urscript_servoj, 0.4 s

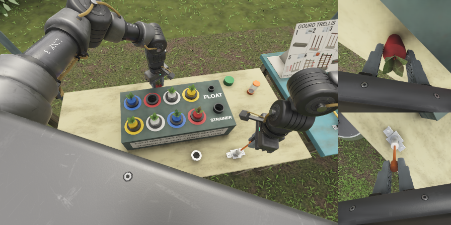R joints 94 29 -119 128 -66 -13 94, 386 -208 159, 0 0 -100, 100 3 0, 12. L joints 84 17 -126 65 -53 10 21, 599 238 57, 0 0 -100, -85 53 0, 39. Torso joints 833. Base. Camera 113 20 725, 46 15 -87, 31 -95 0
servoj([1.6396, 0.5044, -2.0720, 2.2322, -1.1540, -0.2291, 1.6367]) # right
rq_move(226) # right
servoj([1.4663, 0.2954, -2.2051, 1.1386, -0.9185, 0.1705, 0.3687]) # left
rq_move(165) # left
set_torso([0.833])
set_base([0.000, 0.000, 0.0000])

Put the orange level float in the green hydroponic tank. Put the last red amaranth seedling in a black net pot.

servoj([1.6434, 0.5053, -2.0698, 2.2331, -1.1553, -0.2235, 1.6373]) # right
rq_move(236) # right
servoj([1.4744, 0.2989, -2.2013, 1.1505, -0.9253, 0.1690, 0.3731]) # left
rq_move(176) # left
set_base([0.000, 0.000, -0.0002])
